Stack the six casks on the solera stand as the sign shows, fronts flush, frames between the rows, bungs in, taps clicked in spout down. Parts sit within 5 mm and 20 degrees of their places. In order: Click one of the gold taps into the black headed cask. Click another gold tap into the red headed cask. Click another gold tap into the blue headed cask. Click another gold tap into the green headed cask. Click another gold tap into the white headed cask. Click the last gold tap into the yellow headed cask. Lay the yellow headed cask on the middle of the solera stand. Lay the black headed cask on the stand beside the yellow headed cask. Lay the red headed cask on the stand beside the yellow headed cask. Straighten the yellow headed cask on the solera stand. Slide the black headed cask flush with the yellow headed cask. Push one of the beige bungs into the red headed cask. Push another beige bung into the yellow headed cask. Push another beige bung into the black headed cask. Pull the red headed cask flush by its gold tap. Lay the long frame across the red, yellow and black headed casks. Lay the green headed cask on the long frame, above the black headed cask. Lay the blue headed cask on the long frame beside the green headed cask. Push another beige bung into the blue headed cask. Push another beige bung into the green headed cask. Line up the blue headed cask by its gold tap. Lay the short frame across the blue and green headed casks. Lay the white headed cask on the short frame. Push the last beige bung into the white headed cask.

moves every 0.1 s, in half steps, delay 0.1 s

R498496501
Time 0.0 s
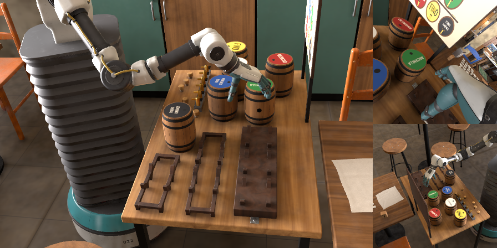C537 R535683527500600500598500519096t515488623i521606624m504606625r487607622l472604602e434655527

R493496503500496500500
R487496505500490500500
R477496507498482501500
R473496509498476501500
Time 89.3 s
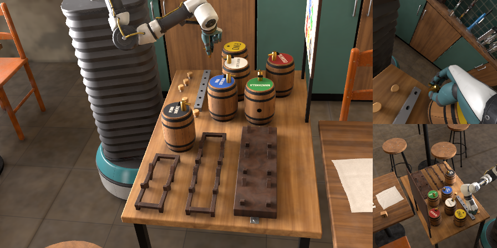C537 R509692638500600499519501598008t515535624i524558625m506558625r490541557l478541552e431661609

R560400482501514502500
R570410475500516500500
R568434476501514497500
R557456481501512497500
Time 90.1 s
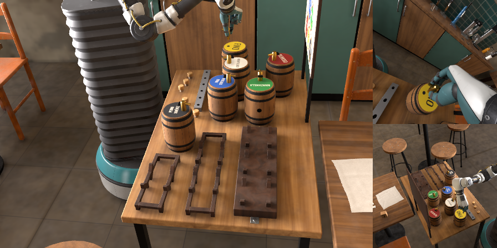C537 R527676632500600500531500595008t515535624i524558625m506558625r490542556l478542551e448653608

hold
hold
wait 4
R496496502
hold
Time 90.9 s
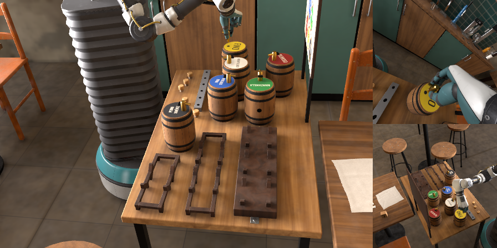C537 R527678632500600500531500595008t515535624i524558625m506558625r490542556l478542551e447654609

hold
hold
R496508502498498501500
R496518500497496503500
R496520502497496503500
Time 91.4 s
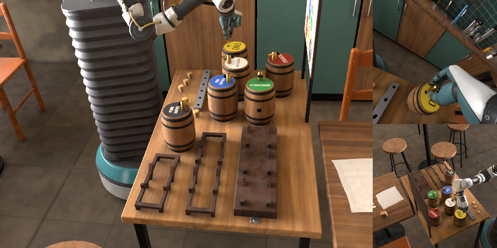C537 R526679631500600500531501595008t515535624i524558625m506558625r490542556l478542551e447654609

R499512503
R499508503
R501506502
R502506504
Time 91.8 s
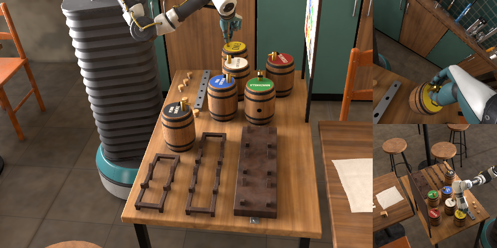C537 R526683631498600499529502596008t515535624i524558625m506558625r490542556l478542551e447655611

R502504504
R502504504
R499506503
hold
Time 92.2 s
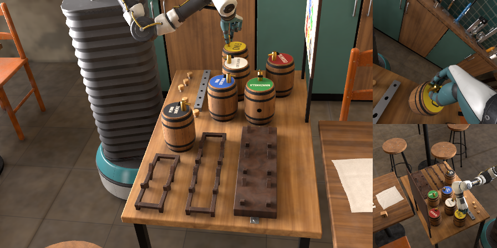C537 R527683632499600499529502596008t515535624i524558625m506558625r490542556l478542551e447655612

R496506502
hold
hold
R496492502
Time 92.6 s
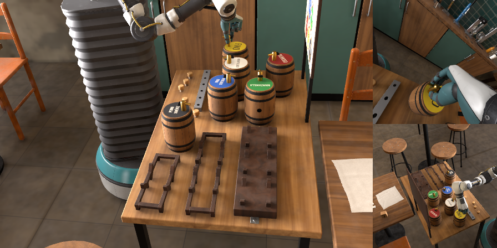C537 R527683632499600499529502596008t515535624i524558625m506558625r490542556l478542551e448655612

R496480502
R499468503
R499462503
R499472503
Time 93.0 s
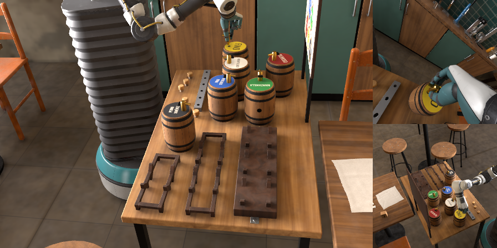C537 R527680632498600499529502596008t515535624i524558625m506558625r490542556l478542551e448655611

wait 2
R499496503
hold
R498502501501500497500
R497516499505502496500
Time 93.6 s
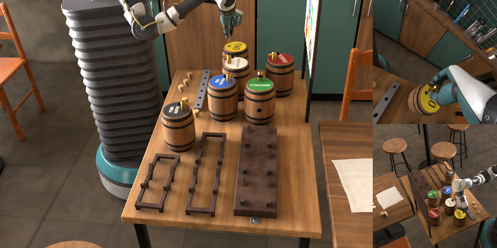C537 R527678632498600499529502596008t515535624i524558625m506558625r490542556l478542551e449654610

R497522499507504495500
R498518501
R498510501501500497500i498491497r500501499
R502506504
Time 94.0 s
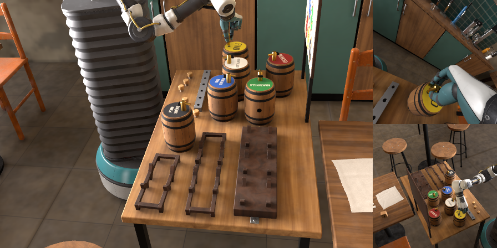C537 R527682631501600502531498595008t515535624i524558625m506558625r490542556l478542551e446654609

R504506505
R504504505
R502504504
R499504503
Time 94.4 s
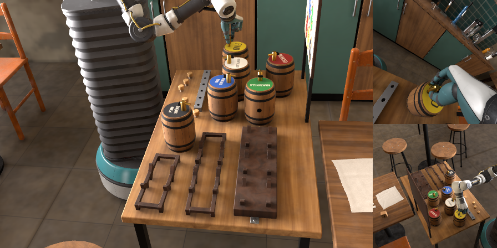C537 R528684632501600502531498595008t515535624i524558625m506558625r490543556l478542551e446655610

R499506503
hold
R499498503
hold
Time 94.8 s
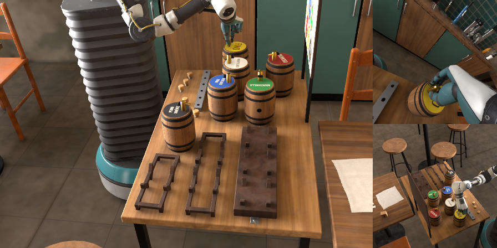C537 R528685632501600502531498595008t515535624i524558625m506558625r490543556l478542551e446655610

hold
hold
R499504503
R498510501t502512496i498493497m500494497
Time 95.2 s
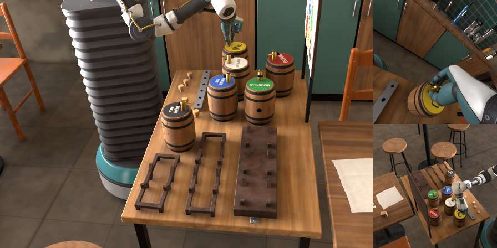C537 R528685632501600502531498595008t515535624i524558625m506558625r490543556l478542551e446655610

Rt501504499i499498499m500498499
R499502503t500499500i500501500m500501500
Rt500497500i500503500m500504500
Rt500496500i500505500m500505500
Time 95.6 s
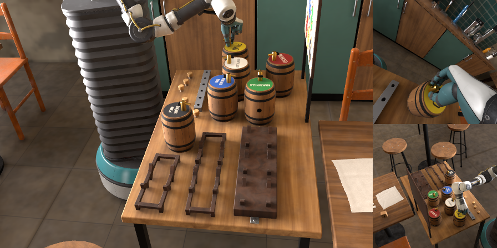C537 R528686632501600502531498595013t515532625i524559625m506559625r490543556l478542551e446656611

hold
Rm500503500
Ri500502500r500499504l500498504
R498494501t500495500i500506500m500506500l500499503
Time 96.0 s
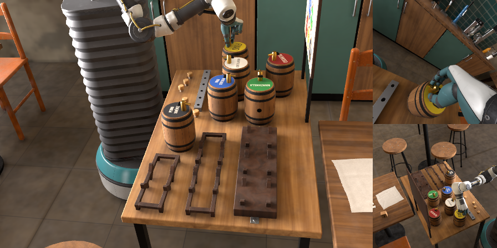C537 R528686632501600502531498595019t515529624i524564625m506564625r490543556l478542551e446656611

R499482503t500493500i500507500m500507500r500498507l501498506
R499466503i500506500r500499503
R500448504l500500503
R500442506r500500502l500500502
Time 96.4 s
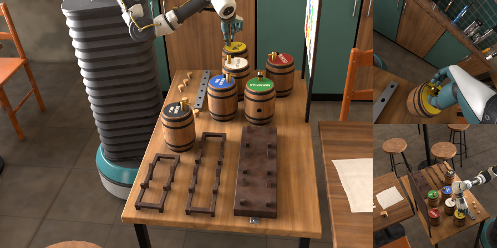C537 R528681632501600502531498595033t515523624i524571625m506571625r490541562l479539557e447655609

R504456520m500501500l500500502
R507480532l501499502
R508498534r500500502
R505508522r500500502
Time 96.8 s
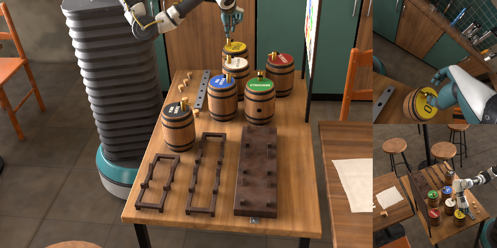C537 R529676635501600502531498595034t515523624i524571625m506571625r490541564l479539559e449654611

R502512510
R500514504
R498518501
R498526501
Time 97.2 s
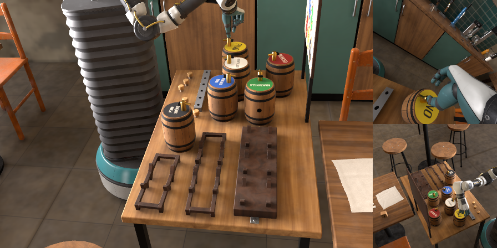C537 R530678637502600501531498595034t516522624i524571625m506572625r490541566l479539559e450656615

R498534501
R499540503
R499540503
Rt499499501
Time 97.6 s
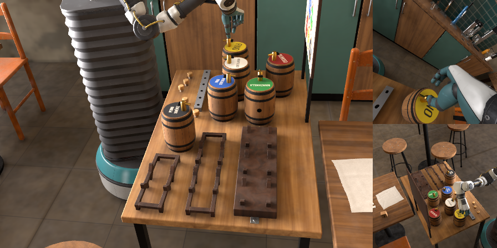C537 R530679637502600499531500595034t516523623i524571625m506572625r490541566l479539559e450656616

hold
hold
R499520503t498499502
R497500503
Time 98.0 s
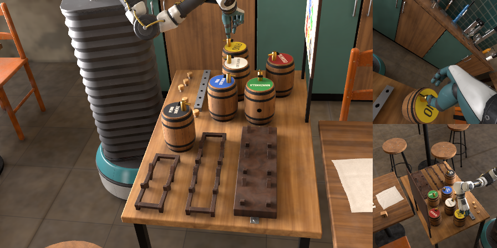C537 R530679637502600499531501595034t516523623i524571625m506572625r490541566l479539559e451656617

R499480503t498498502
R499466503
R497466503t500499500
R495480504t501501499
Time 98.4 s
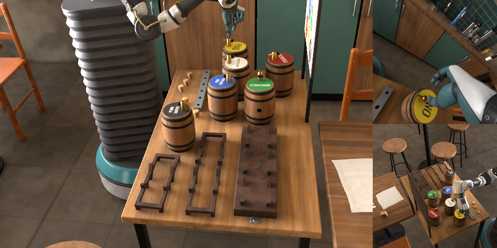C537 R530675637501600501531499595035t514521625i524571625m506572625r490541566l479539559e451655614

hold
hold
hold
Rt500498500i500504500
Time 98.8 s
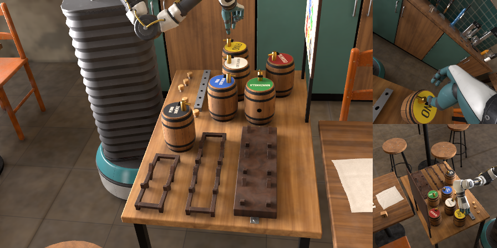C537 R529674637501600502531498595034t515522624i524571625m506572625r490541566l479539559e451655614

Rt500485502i500519500m500510501r500499505l500500502
Rt500464497i499539493m500526498r498509529l500500516
Rt500451487i498547486m499543492r496543548l497520540
Rt498457482i497539483m498546485r496578537l492562539
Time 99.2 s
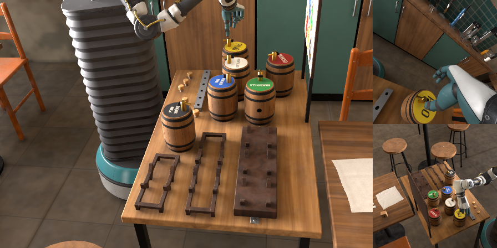C537 R530674637501600502531498595079t515499625i523599623m506588625r490542584l479538569e451655614

Rt499474484i498523487m498531487r498575513l490584508
Rt501489490m499518489r502546494l490566486
Rr502519492l498531479
Rr501511494
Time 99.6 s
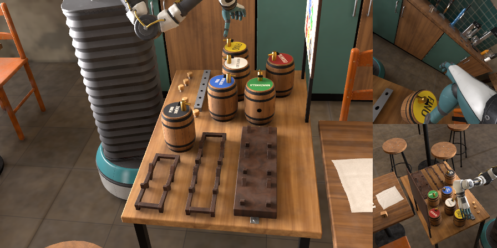C537 R530674637501600502531498595096t515464607i521630607m504629609r488623609l467622587e451655614

R499496498502504504500t500507507i500487511m500488510r500493507l504495505
R503496492504510509500t500512510i500487510m500488510r500491508l503490510
R508498482507516517500i500489508m500488510r500489509l502495505
R510500476509522522500t500509506i500494504m500494504l500496503
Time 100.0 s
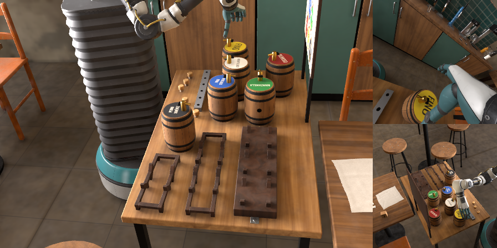C537 R530674636496600504536498593096t515473615i521618617m504619618r488618615l472614595e452653613

R510500472511524526500t500500501i500497502m500500499
R510502472512526528500t500495496i500498501m500499500
R509504475511522526500t500497498
R505504481508518520500t500501500
